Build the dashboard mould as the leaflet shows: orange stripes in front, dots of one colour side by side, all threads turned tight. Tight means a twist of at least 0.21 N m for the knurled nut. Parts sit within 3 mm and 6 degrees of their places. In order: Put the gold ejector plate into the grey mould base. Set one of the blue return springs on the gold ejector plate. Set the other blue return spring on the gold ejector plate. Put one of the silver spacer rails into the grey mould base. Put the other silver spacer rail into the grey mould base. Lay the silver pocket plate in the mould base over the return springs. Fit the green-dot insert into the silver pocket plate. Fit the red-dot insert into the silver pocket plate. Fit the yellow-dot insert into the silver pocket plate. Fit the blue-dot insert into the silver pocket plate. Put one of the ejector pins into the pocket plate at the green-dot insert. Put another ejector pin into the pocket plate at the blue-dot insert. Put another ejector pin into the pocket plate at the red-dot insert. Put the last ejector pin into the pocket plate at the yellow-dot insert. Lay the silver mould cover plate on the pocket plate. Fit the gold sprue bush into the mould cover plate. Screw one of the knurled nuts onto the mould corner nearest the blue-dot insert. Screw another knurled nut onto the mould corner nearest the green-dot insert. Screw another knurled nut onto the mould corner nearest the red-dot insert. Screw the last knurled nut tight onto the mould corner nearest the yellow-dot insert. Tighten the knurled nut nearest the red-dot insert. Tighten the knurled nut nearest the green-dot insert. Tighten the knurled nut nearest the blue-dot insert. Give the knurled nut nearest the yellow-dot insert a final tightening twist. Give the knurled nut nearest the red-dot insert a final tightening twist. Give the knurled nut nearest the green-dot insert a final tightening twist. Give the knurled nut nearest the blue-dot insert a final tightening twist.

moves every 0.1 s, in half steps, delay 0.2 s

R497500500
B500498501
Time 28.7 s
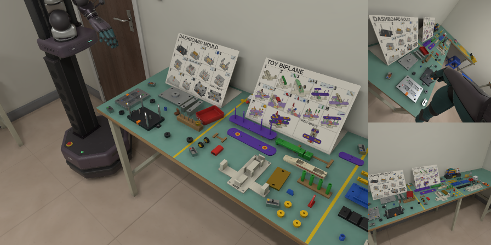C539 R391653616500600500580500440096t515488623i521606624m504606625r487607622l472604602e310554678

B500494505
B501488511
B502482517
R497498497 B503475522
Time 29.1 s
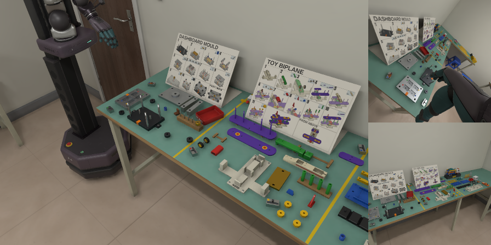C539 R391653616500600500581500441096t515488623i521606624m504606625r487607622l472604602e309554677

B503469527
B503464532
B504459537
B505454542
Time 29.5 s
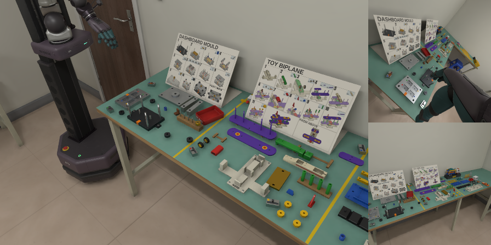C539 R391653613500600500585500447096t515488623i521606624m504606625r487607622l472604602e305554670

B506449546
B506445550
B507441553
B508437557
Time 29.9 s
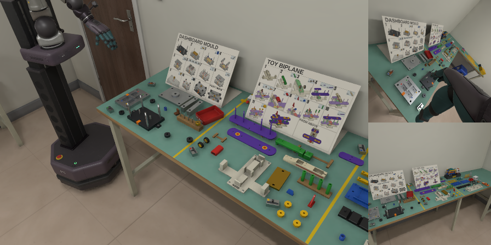C539 R390653608500600500591500458096t515488623i521606624m504606625r487607622l472604602e298554654

B508434560
B509431562
B509429564
B510427566
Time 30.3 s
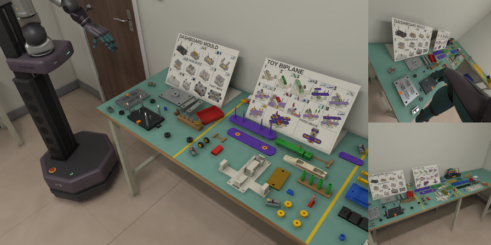C539 R390653601500600500597500474096t515488623i521606624m504606625r487607622l472604602e292554632

B510426567
B510425568
B510425568
B510425568
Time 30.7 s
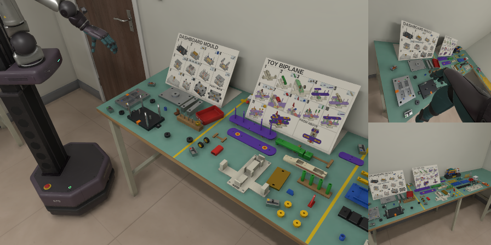C539 R391652592500600500600500493096t515488623i521606624m504606625r487607622l472604602e289554604

B510425567
B509427566
B509429565
B509431563
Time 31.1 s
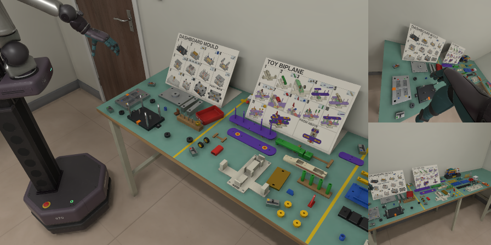C539 R394653584500600500599500513096t515488623i521606624m504606625r487607622l472604602e292554576

B509433560
B508436557
B507440554
B506445551
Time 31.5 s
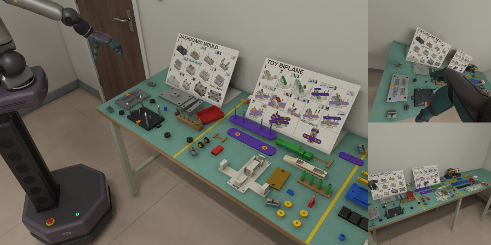C539 R399653578500600500595500531096t515488623i521606624m504606625r487607622l472604602e300554550

B506449547
B505453542
B504458537
B503464533
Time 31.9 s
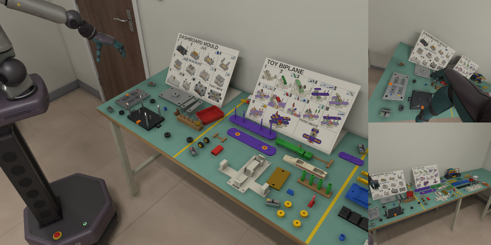C539 R403653573500600500590500545096t515488623i521606624m504606625r487607622l472604602e309554531

B503469528
B503475523
B502480517
B501487512
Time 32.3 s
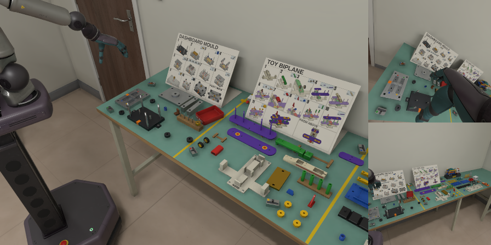C539 R406653571500600500585500553096t515488623i521606624m504606625r487607622l472604602e317554519

B500493507
B500496503
B501493502
B503485503
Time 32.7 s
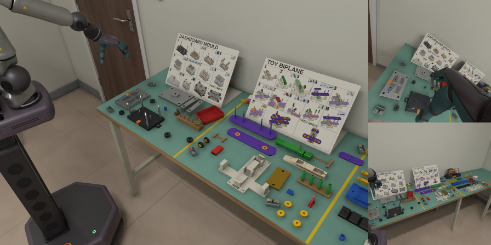C539 R407653570500600500583500555096t515488623i521606624m504606625r487607622l472604602e321554515

B505476506
B507467508
B509460510
B510453512
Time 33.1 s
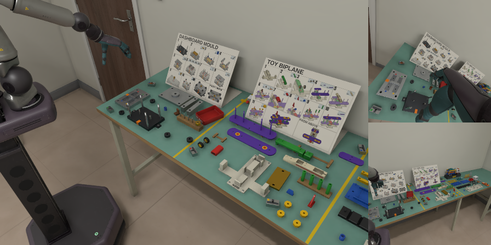C539 R411653567500600500583500556096t515488623i521606624m504606625r487607622l472604602e325554511

B512447514
B513442515
B514438516
B514435517
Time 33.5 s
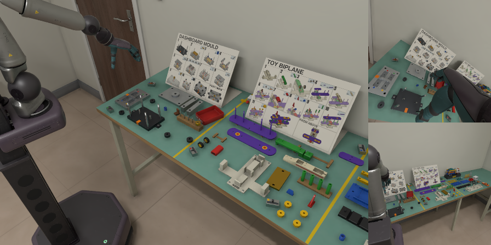C539 R424653556500600500581500559096t515488623i521606624m504606625r487607622l472604602e339554498

B515432518
B516430518
B516429518
B516429518
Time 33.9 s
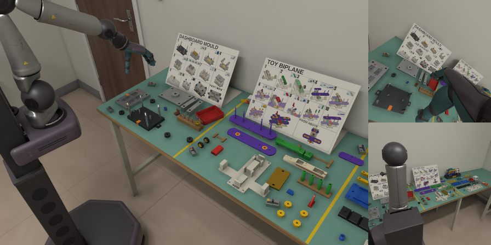C539 R442653542500600500577500563096t515488623i521606624m504606625r487607622l472604602e359554480

B515430518
B515433518
B514436517
B513441516
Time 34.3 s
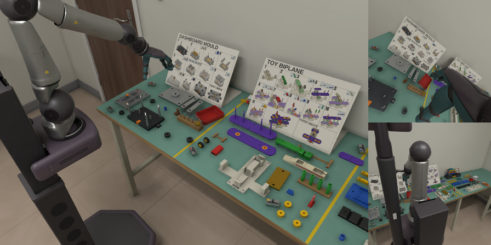C539 R463653528500600500574500567096t515488623i521606624m504606625r487607622l472604602e383554462

B512446514
B511451512
B509457511
B507465509
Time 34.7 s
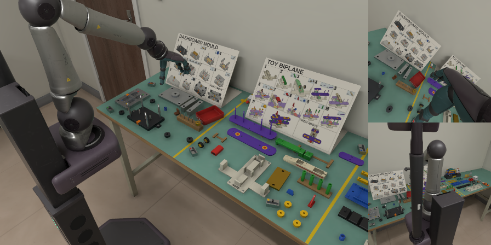C539 R480653518500600500571500571096t515488623i521606624m504606625r487607622l472604602e404554448

B506473507
B504481505
B502489503
hold
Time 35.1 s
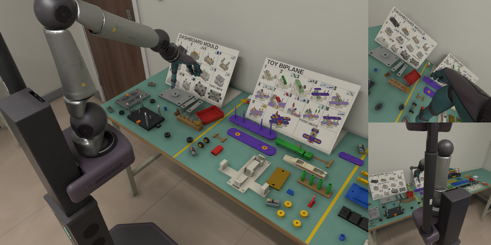C539 R490653512500600500569500572096t515488623i521606624m504606625r487607622l472604602e417554440

hold
hold
hold
hold
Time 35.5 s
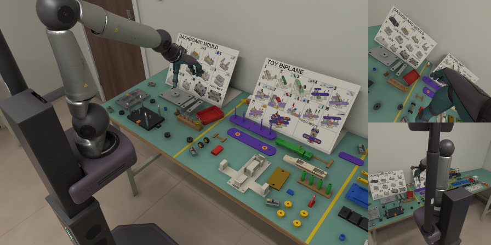C539 R491653512500600500569500573096t515488623i521606624m504606625r487607622l472604602e420554438

hold
hold
Ri501500500m501500500r500484501l500495502
Ri502500500r500456492l502471507
Ri502500500m502500500r502439465l506443491
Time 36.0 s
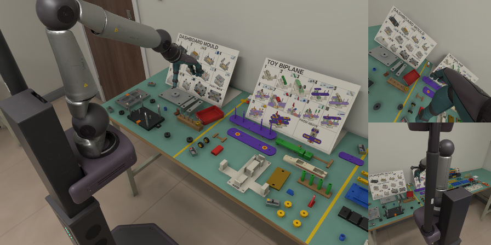C539 R491653512500600500569500573096t515488623i521606624m504606625r487607622l472604602e419554438

Rr503454448l507443463
Rl504469455
Rl501493468
Rl500500490
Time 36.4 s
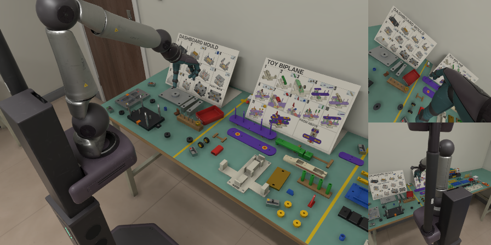C539 R491653512500600500569500573096t515488623i523605624m506606625r489543588l478545592e419554438

R502500497t500503501i500496501m500496500r500501495l501500495
R523512480500508500500t500512501i500485501m500488500r500501496
R554528455500520500500m500488500l500501498
R585544429500534500500t500512500i501491500m500488500
